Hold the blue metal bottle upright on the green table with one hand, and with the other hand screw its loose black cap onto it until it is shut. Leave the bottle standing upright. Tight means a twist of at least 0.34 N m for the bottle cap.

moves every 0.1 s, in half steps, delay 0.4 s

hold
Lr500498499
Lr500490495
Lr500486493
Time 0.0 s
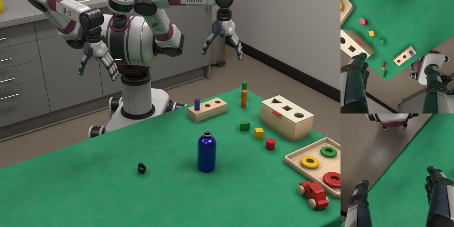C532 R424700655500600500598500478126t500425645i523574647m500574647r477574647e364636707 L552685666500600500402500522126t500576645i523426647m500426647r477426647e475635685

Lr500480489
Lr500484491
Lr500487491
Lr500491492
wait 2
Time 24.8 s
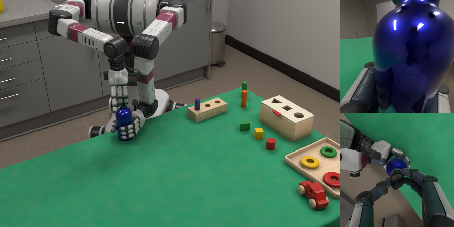C532 R446727645501600497511497401024t500479644i523517646m500521647r477587641e382660694 L445761636455505411411500545024t500538643i523496645m500496645r477495645e472680674

hold
R500502500500502500500
R500506500500506500500
R502508501500512500500
R501506503500520500500
R501504503500540500500
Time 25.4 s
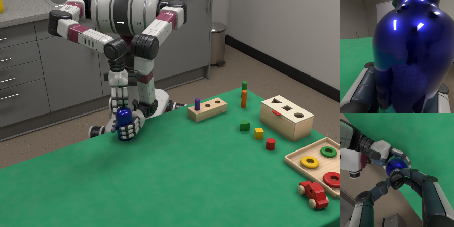C532 R446728645501600497511497401024t500479644i523517646m500521647r477587641e382661694 L445761636455505411411500545024t500538643i523496645m500496645r477495645e472680674

R501504503500562500500t500518493m500481493
R503504504502586501500t500520492i500487495m500479492
R504502504503604499500t500522490i500485494m500477490
R504502504503614499500t500524490i500484494
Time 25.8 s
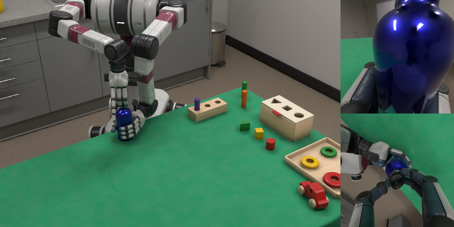C532 R446729645500600497502497400024t500479644i523517646m500521647r477587641e382661694 L445761636455505411411500546024t500538643i523496645m500496645r477495645e472680674

R505502503503616499500
R506502501501616498500
R506504501501616498500
R507504499501616498500
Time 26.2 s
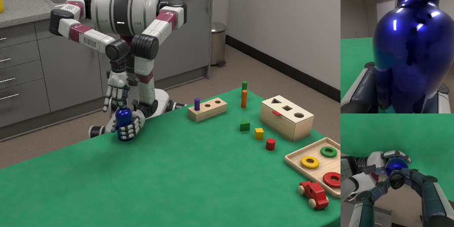C532 R446729646499600498447498415023t500479644i523516646m500520646r477587641e383660694 L446761636454505411411500546024t500538643i523496645m500496645r477495645e472680674

R508502497500614500500
R507502495500614500500e517484502
R505504494500616500500
R504502493500616500500
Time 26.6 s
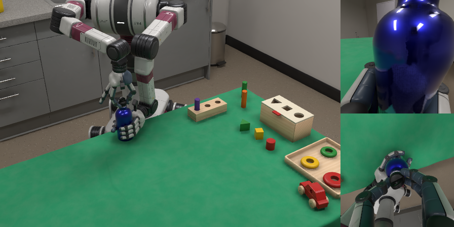C532 R447730647500600500401500483023t500479644i523516646m500520646r477587641e385658694 L445761636454505411411500546024t500538643i523496645m500496645r477495645e472680674

R502502492500614500500
R500504491500614500500
R497504492500616500500
R497504492500616500500
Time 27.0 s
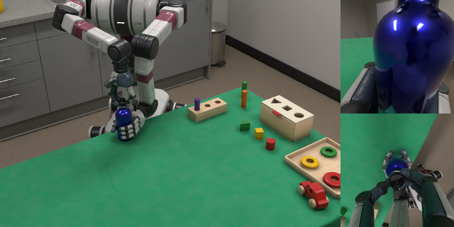C532 R449730647500600500422500562023t500479644i523516646m500520646r477587641e388655695 L445761635454505411411500546024t500538643i523496645m500496645r477495645e472680674

R495504493500616500500
R495504493500616500500
R492504494499614502500
R491504495499614502500e512478506
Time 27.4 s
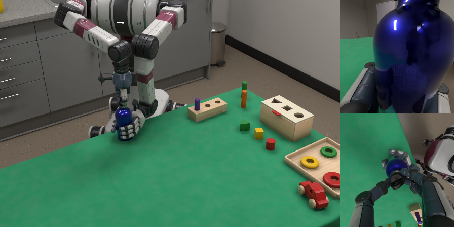C532 R449730645500600500494500600023t500479644i523516646m500520646r477587641e391653695 L445761636455505411411500545024t500538643i523496645m500496645r477495645e472680674

R492504498500614500500e512476506
R491504500500616500500
R491504500502614501500
R492504503502610501500
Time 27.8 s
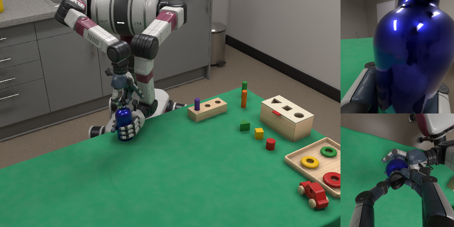C532 R449730644500600500570500571023t500479644i523516646m500520646r477587641e393650696 L445761636455505411411501545024t500538643i523496645m500496645r477495645e472680674

R494502504499598502500
R495502502499562502500
hold
hold
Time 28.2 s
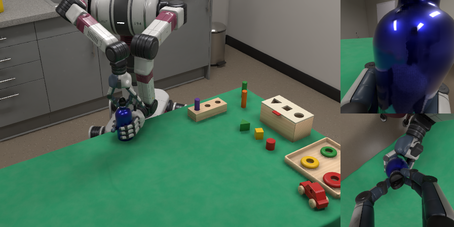C532 R447730643501600500600499495023t500480644i523516646m500520646r477587641e395646698 L445761636455505411411501545024t500538643i523496645m500496645r477495645e472680674

hold
Rt500512495i500492497m500488496
R499502502502494501500t500499500i500499500m500499500
R499502502502492501500t500498500i500501500m500501500
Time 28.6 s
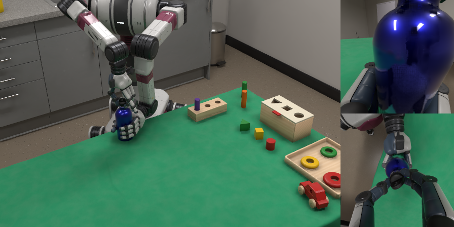C532 R446730644500600500587500450023t500479644i523516646m500520646r477587641e396643699 L445761636455505411411500545024t500538643i523496645m500496645r477495645e472680674

R500502500500488500500t500497500i500502500m500502500
R502502501500468500500t500497500i500503500m500503500
R502500501500440500500t500492500i500510500m500508500r500504497 Lt500485499i500515493m500517492r500514495
R504496500500412500500t500491500i500514500m500511500r500508494
R506494501500394500500i500511500m500510500r500508494
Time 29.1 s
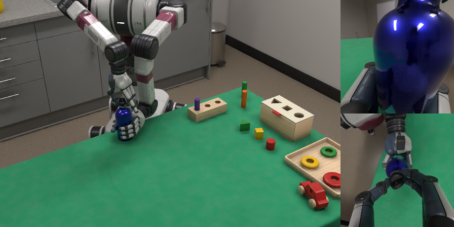C532 R446730644500600500588500453027t500478645i523518646m500522646r477587641e396643698 L445761636455505411411501545024t500538643i523496645m500496645r477495645e472680674

R505496503500386500500m500503500r500510492
R504498502498384499500r500509493
R504500502498384499500
R504500504500384500500
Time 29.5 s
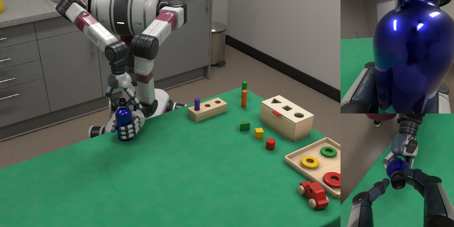C532 R447730644500600500600500491039t500472645i523526646m500529646r477590639e395645698 L446761636455505411411500545024t500538643i523496645m500496645r477494646e472680674

R504500504500384500500r500501499
R503500504500384500500
R502500505500384500500
R501500507500384500500r500502498e492508498
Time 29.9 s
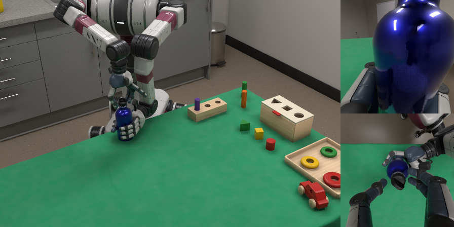C532 R448729644500600500573500568047t500467645i523532646m500532646r477601630e392649696 L445761636455505411411500545024t500538643i523497645m500496645r477494646e472680674

R501500507500384500500 Li500514494r500515493
R500500504500384500500
R498502504500384500500
R496500504500384500500
